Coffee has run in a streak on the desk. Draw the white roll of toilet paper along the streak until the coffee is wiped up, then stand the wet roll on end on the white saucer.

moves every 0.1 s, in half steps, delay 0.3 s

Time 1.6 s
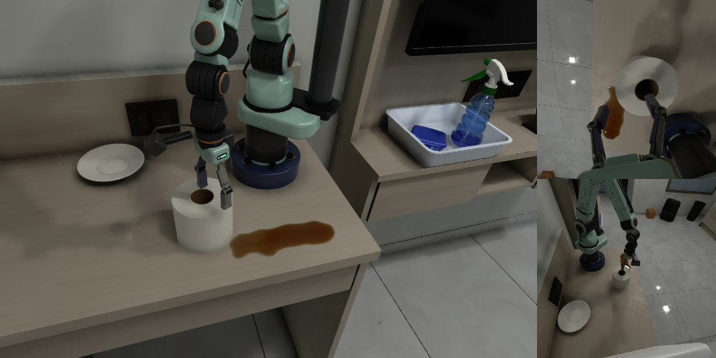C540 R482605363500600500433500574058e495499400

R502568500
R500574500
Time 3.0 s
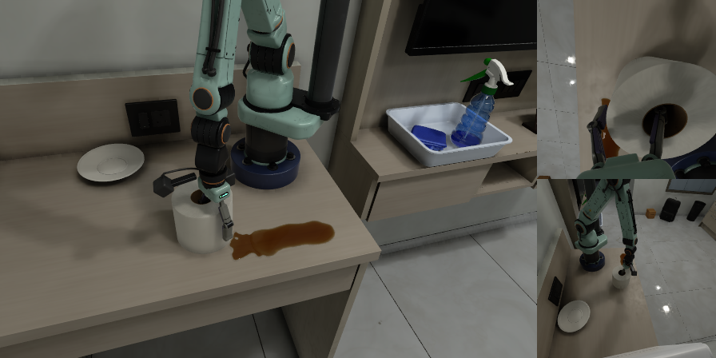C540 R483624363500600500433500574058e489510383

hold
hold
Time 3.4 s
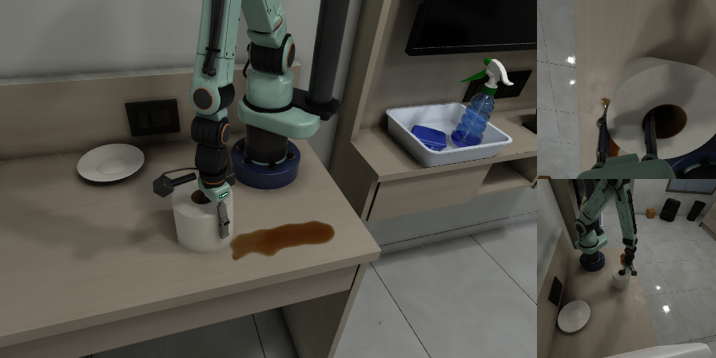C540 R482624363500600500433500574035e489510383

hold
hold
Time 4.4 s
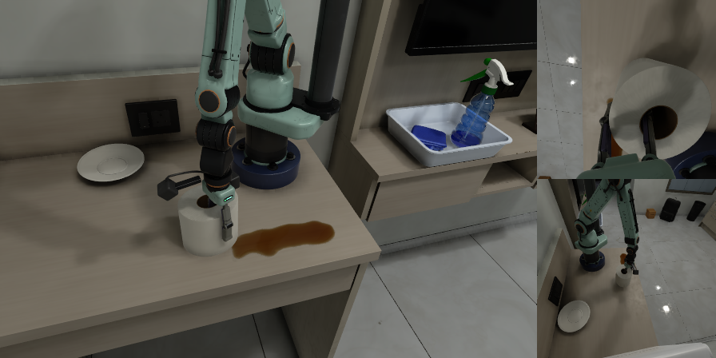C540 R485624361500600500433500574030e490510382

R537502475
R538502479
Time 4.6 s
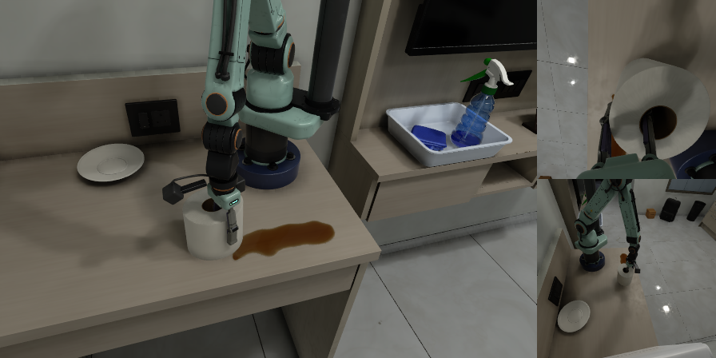C540 R488624359500600500433500574030e492510381

R539502484
R543502492
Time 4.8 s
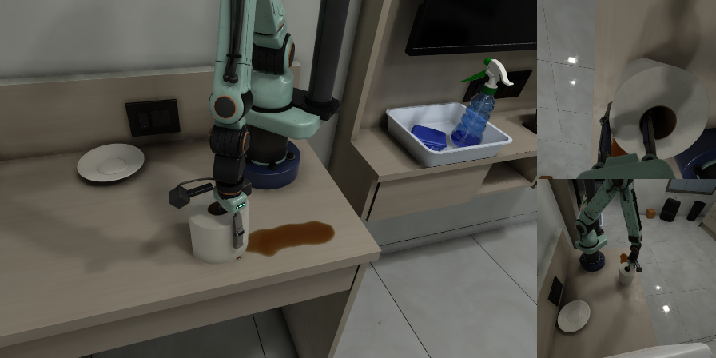C540 R490624357500600500433500574029e493510381

R543502498
R544502504
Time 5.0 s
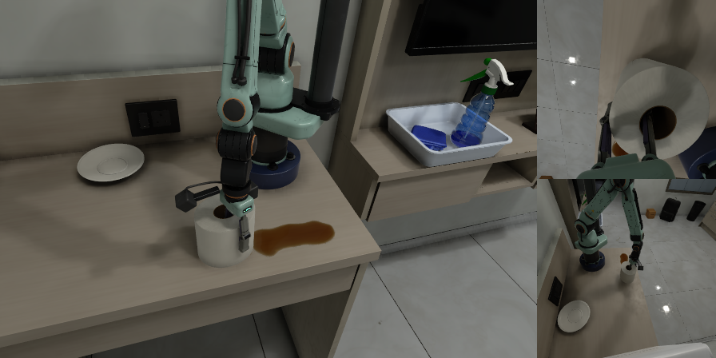C540 R493624355500600500433500574029e495511380

R543502508
R542502511
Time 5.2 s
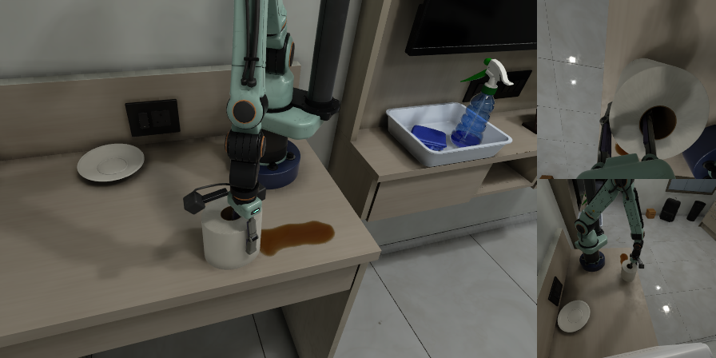C540 R497624355500600500433500574029e496511379

R542502513
R542502513
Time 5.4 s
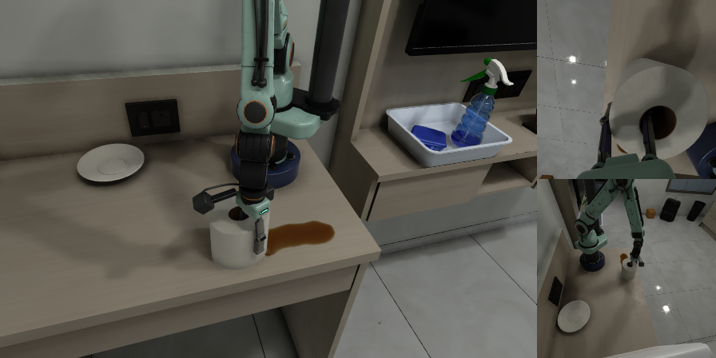C540 R500624355500600499433500574029e498511379

R542502511
R542502511
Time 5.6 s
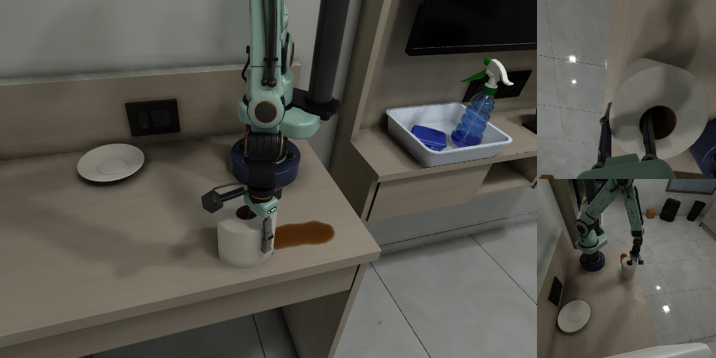C540 R503624356500600499433500574029e499511379

R542502513
R542502511500500500504
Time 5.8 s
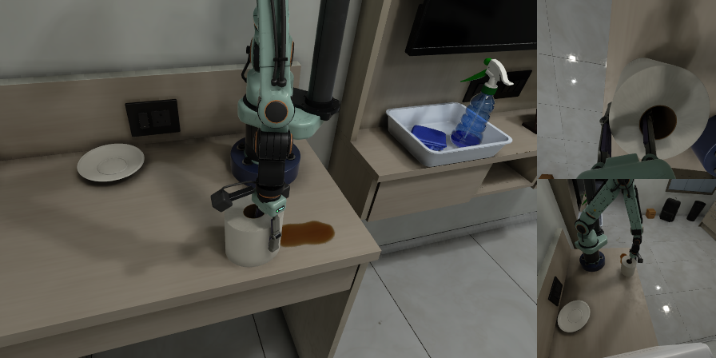C540 R506625357500600500433500574030e501510379

R542502511
R542502511
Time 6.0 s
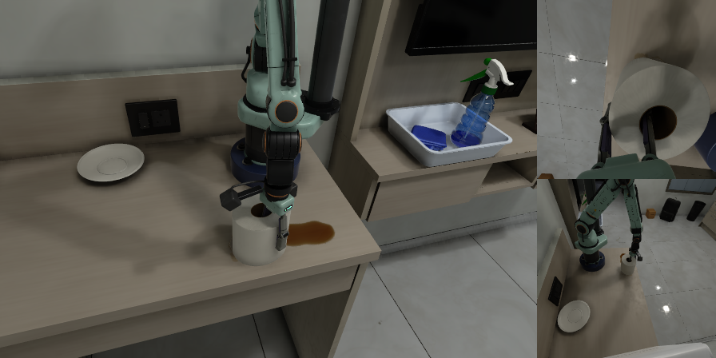C540 R511625358500600500433500574029e503510379

R542502511
R542502513
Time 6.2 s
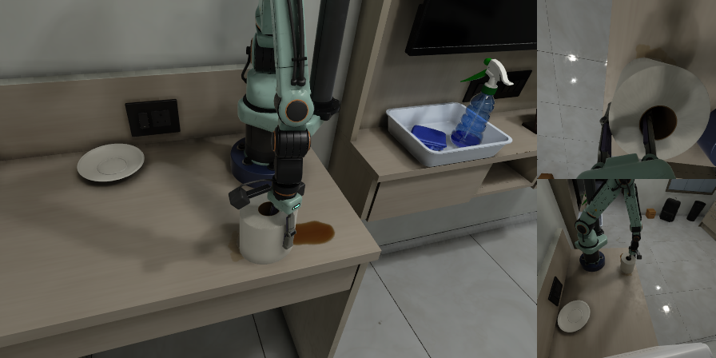C540 R514625359500600500433500574029e505510379

R542502513
R540502513
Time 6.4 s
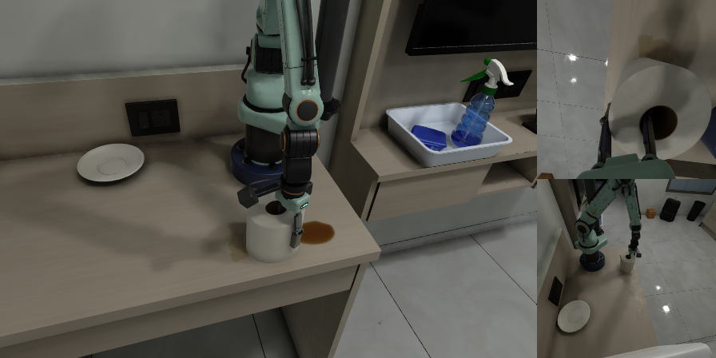C540 R516625360500600500433500574029e506510379

R542502511
R540502511
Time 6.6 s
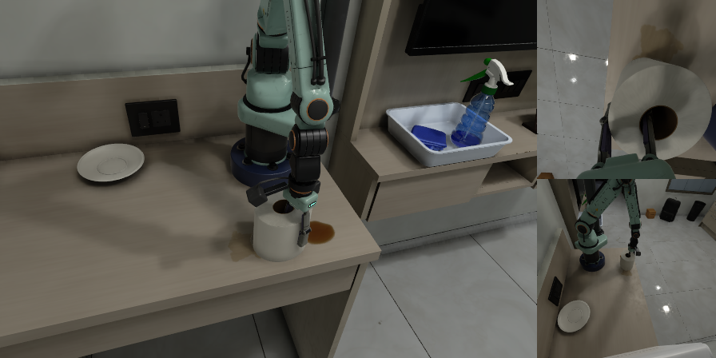C540 R520625361500600499433500574030e507510379

R540502511
R542502511
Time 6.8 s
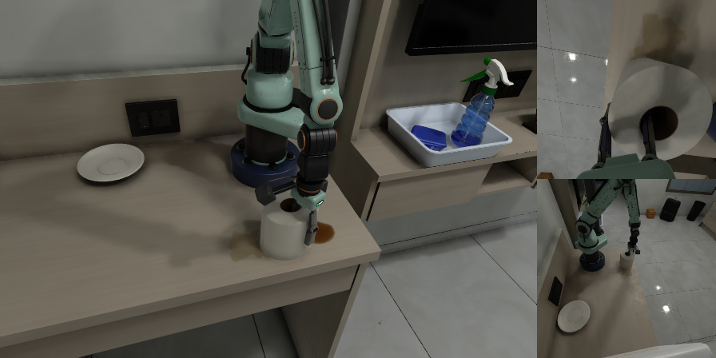C540 R523625362500600500433500574030e509510379

R542502511
R542502511
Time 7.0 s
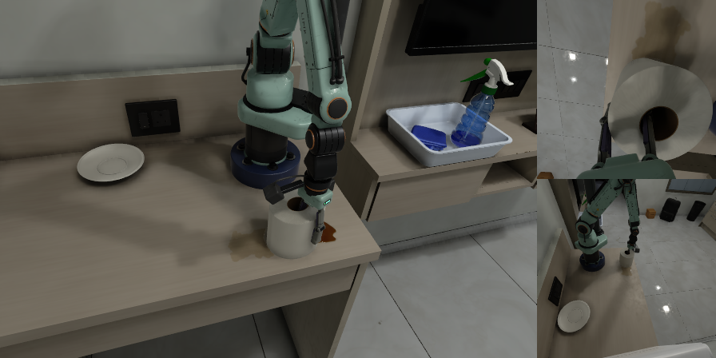C540 R526625363500600500433500574030e511511379

R540502511
R540502511
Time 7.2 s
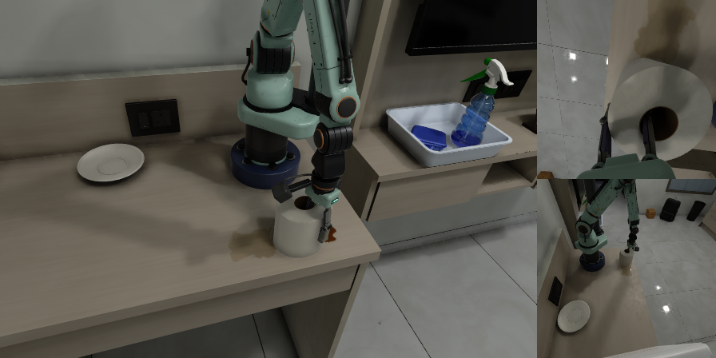C540 R530625363500600499433500574029e513511379

R540502511
R542502511
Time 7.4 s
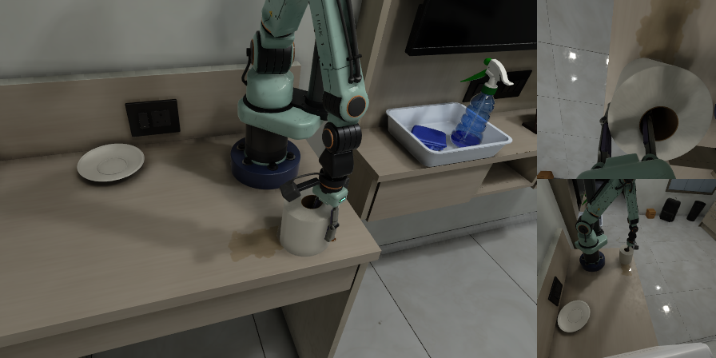C540 R533625364500600499433500574029e515511379

R542502511
R542502511
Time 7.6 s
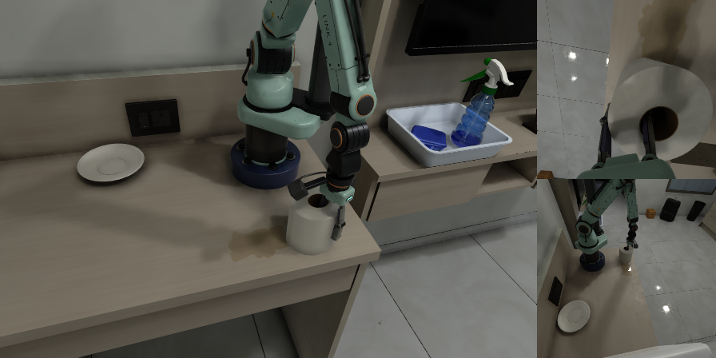C540 R536625365500600499433500574029e516511380

R542502513
R540502511
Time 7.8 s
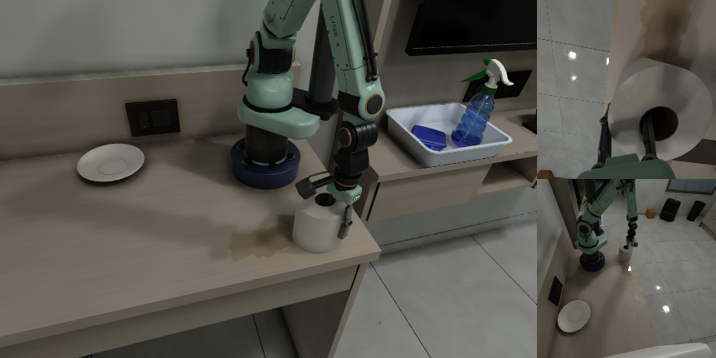C540 R539625366500600499433500574029e518511380

R537502510
R533502509
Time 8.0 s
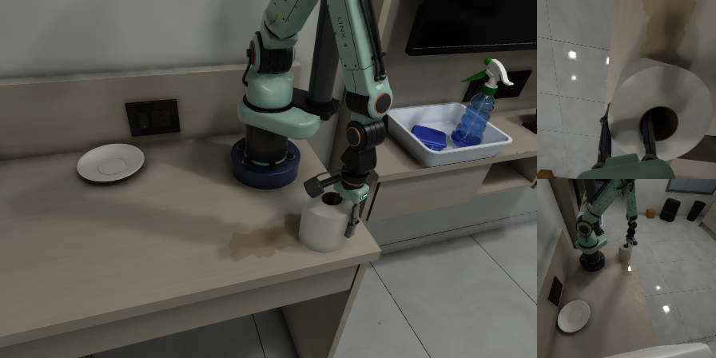C540 R543625367500600499433500574029e520512380

R527502508
hold
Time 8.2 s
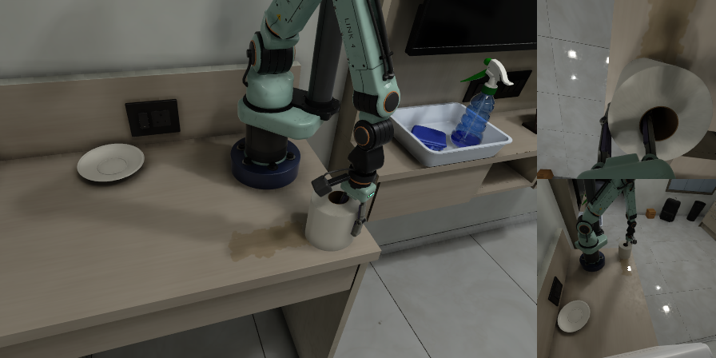C540 R546625368500600499433500574029e522512380

hold
hold
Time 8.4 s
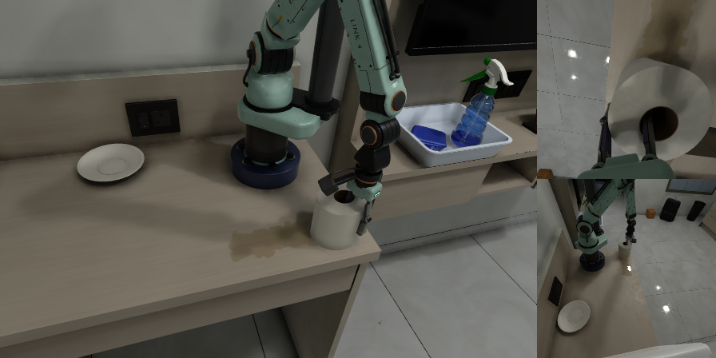C540 R549625369500600499433500574029e524513380

hold
R494482499
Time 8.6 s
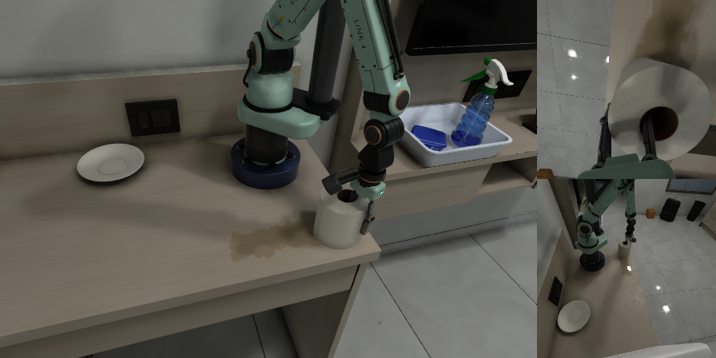C540 R550625370500600500433500574029e524513380

R484462500
R451450500
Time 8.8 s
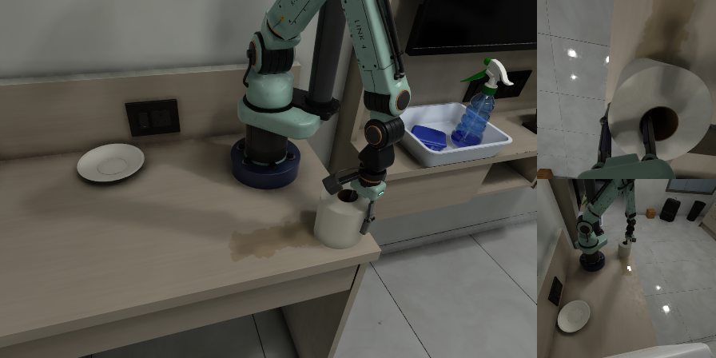C540 R550625370500600500433500574029e524513380

R416452500
R383468499
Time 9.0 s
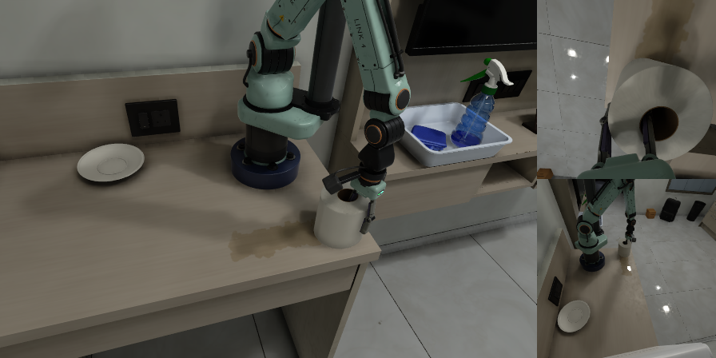C540 R549623370500600500433500574029e523511382

R366482497
R358492491
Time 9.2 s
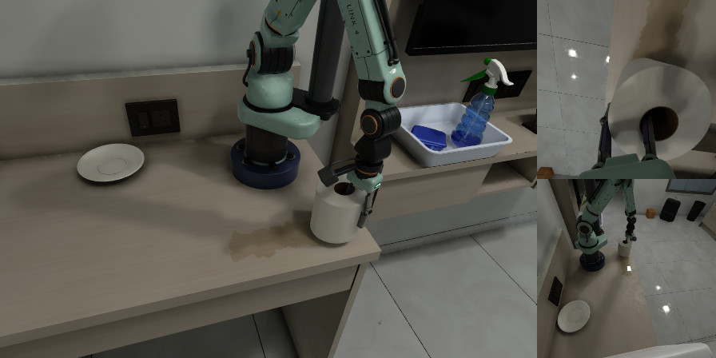C540 R546619370500600500433500574029e521509384

R355498487
R355500487
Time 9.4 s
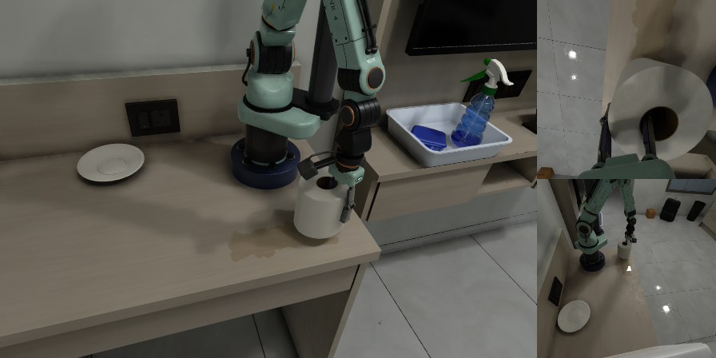C540 R533617369500600500433501574029e513504388

R354500492
R354498502
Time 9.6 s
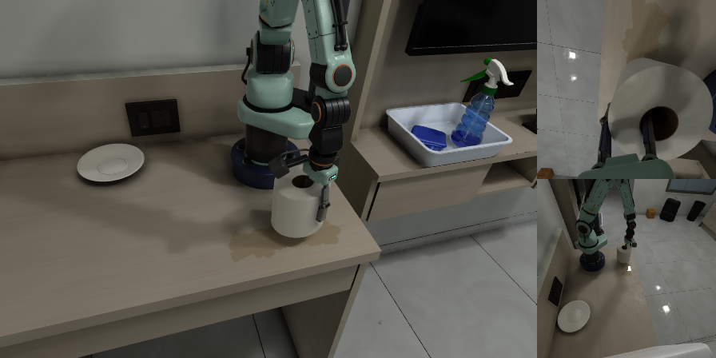C540 R524616368500600500433501574029e510504389

R353498515
R357498530
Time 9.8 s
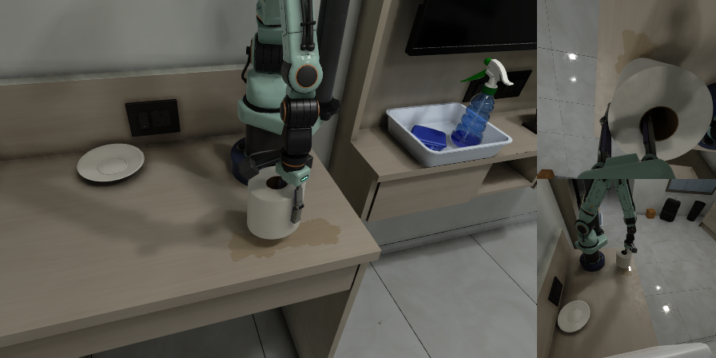C540 R512616367501600500433501574029e505503390

R360500544
R366500557
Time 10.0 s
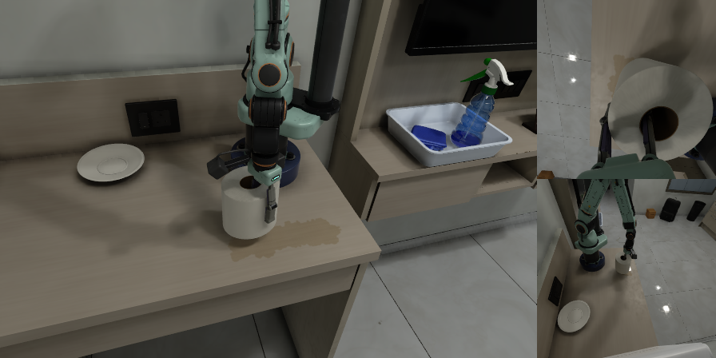C540 R501616366501600500433501574029e500503391

R373500570
R380500582
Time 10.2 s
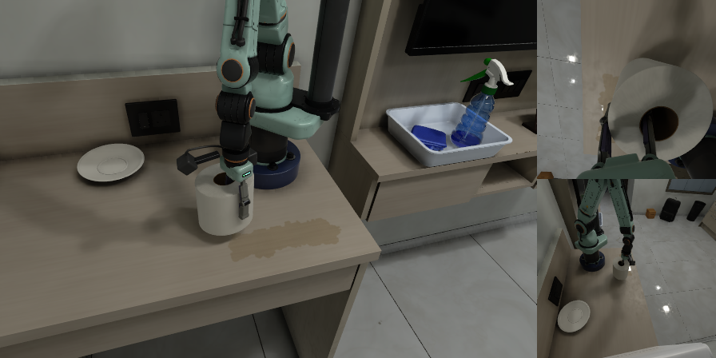C540 R489616368501600500433501574029e495503392

R388500593
R400500596
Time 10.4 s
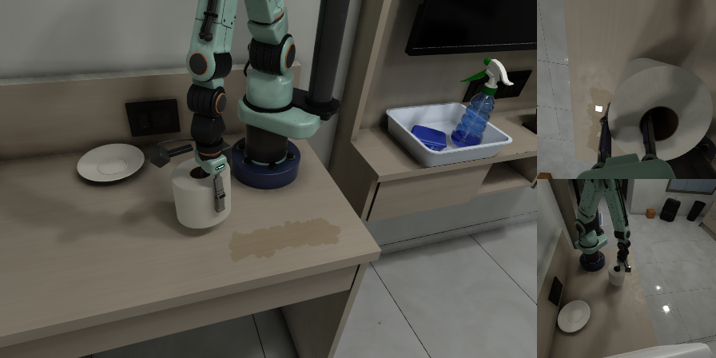C540 R478616373501600499433501574029e490503394

R412498595
R429498583
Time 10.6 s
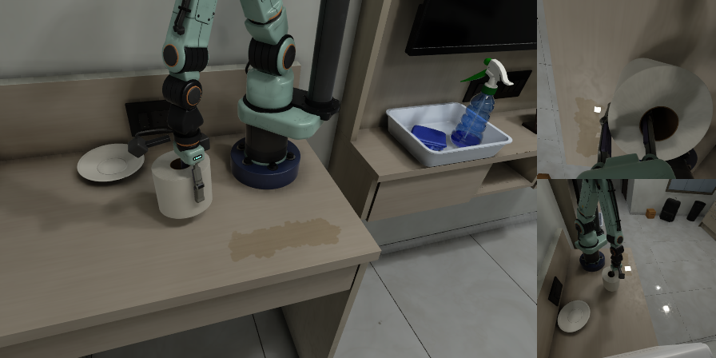C540 R468616379501600499433501574029e486503396

R447498564
R468500538
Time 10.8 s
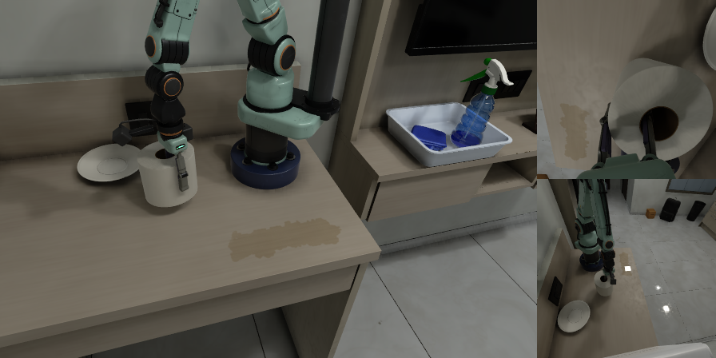C540 R458616389501600499433501574029e479503400

hold
R496500507
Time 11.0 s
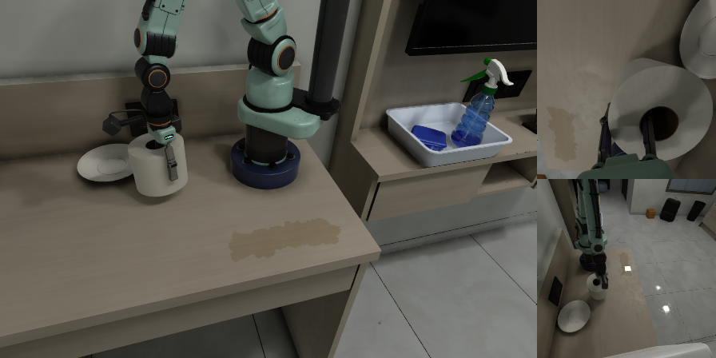C540 R453616395500600499433501574029e477503402

hold
hold
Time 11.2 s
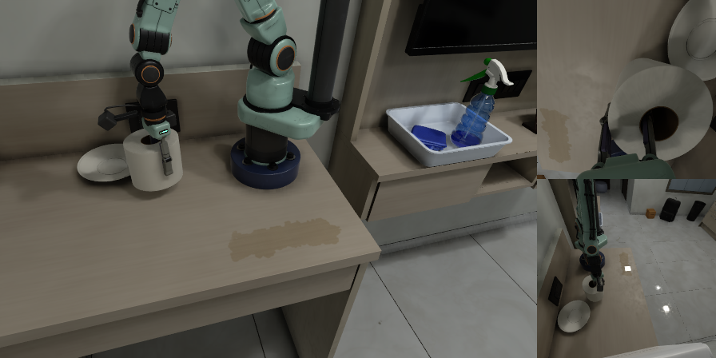C540 R451616397500600499433501574029e476503403

hold
R483500508
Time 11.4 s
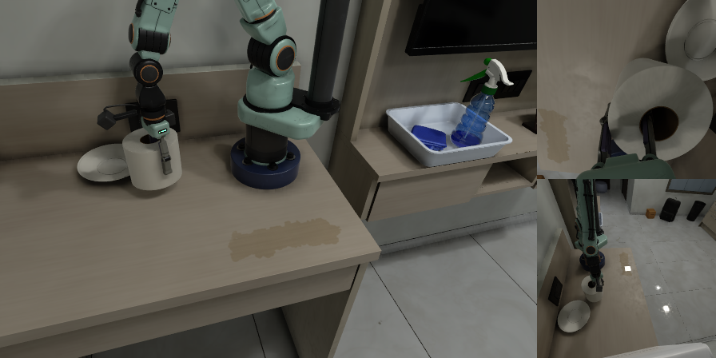C540 R451616397500600499433501574029e476504403

R465500519
R440500531
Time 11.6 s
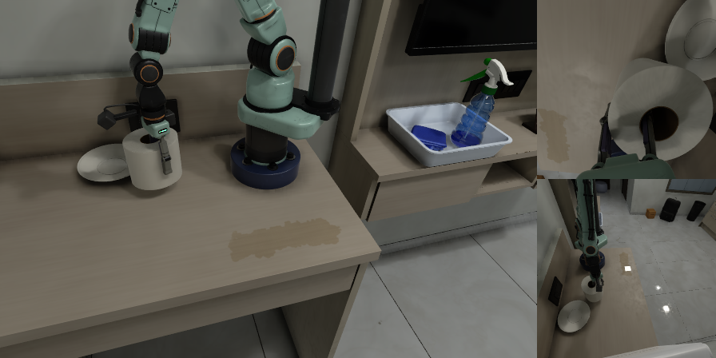C540 R451616397500600499433501574029e476503403

R421498541
R403498552
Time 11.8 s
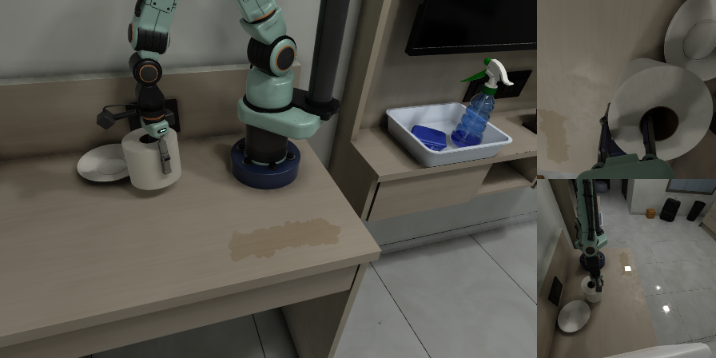C540 R449616398500600499433501574029e476504403

R396500556502500501500
R398504555
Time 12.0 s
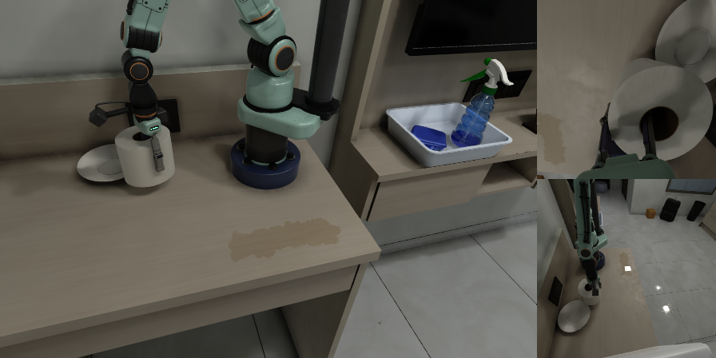C540 R444616400500600499433501574029e473504404

R409508549
R435518536
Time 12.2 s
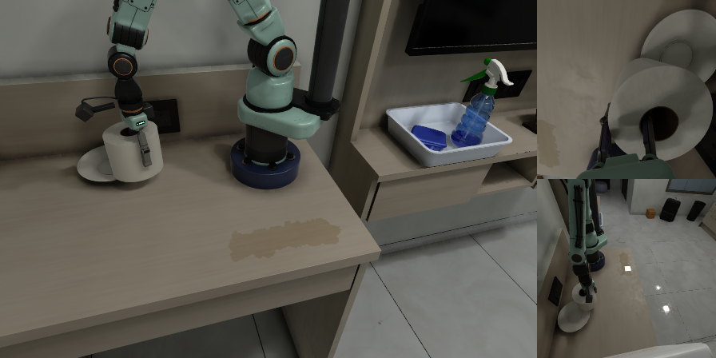C540 R437616404500600499433501574029e470506405

R460528522
R482528510
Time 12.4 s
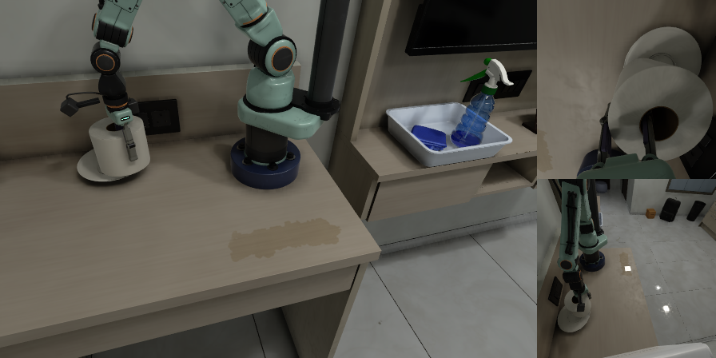C540 R426617409500600500433500574029e463510406

R493520504
R498510500
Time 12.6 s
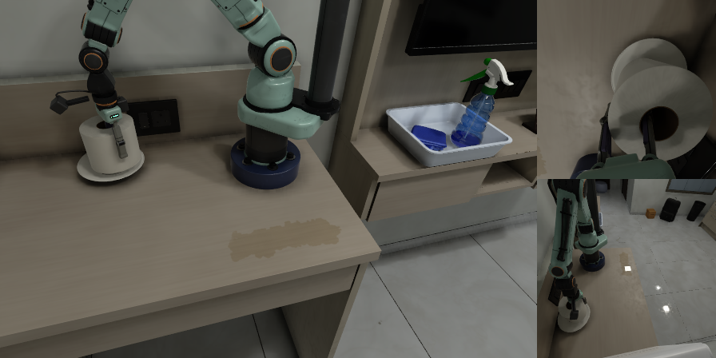C540 R423618411500600500433500574029e461511406

hold
hold
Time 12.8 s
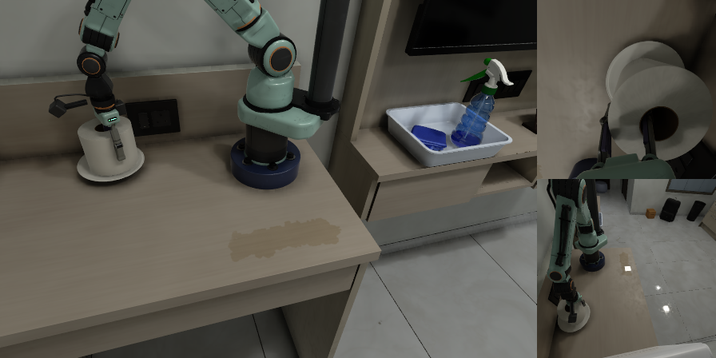C540 R421621412500600500433500574029e458514406

R500500500
hold
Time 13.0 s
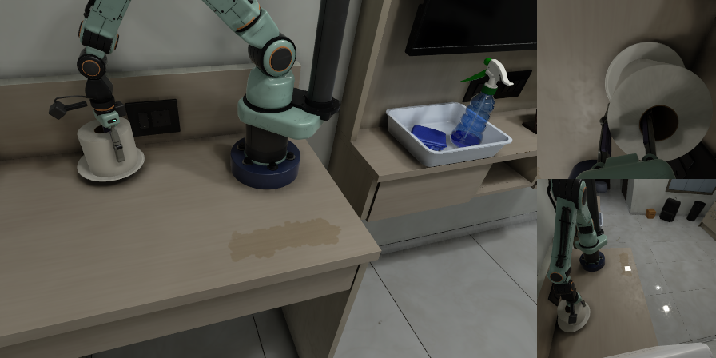C540 R421621412500600500433500574029e458515406

hold
hold
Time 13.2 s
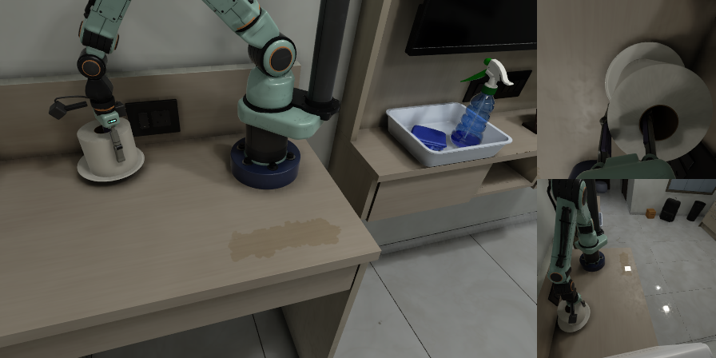C540 R421621412500600500433500574029e458515406

R500500500500500500528
hold
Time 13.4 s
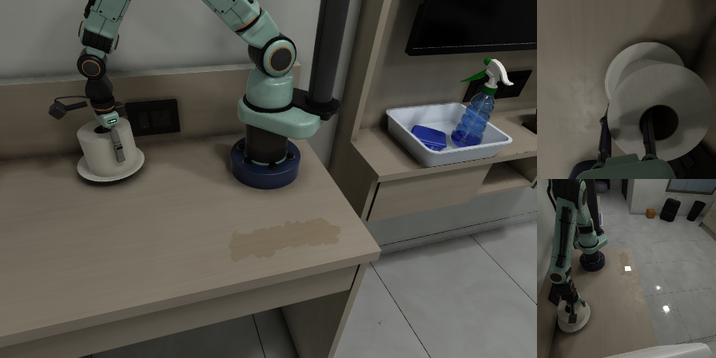C540 R421621412500600500433500574029e458515406

hold
hold
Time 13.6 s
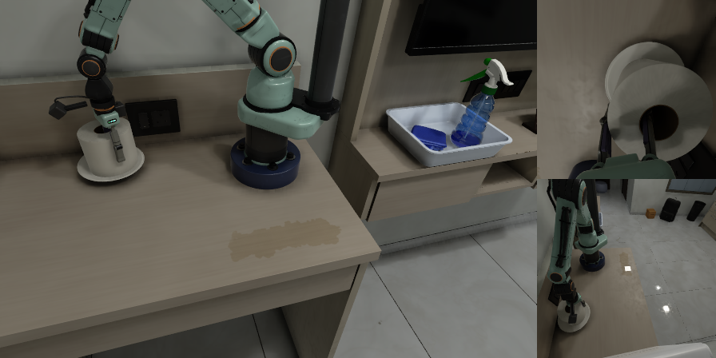C540 R421621412500600500433500574029e458515406

hold
hold
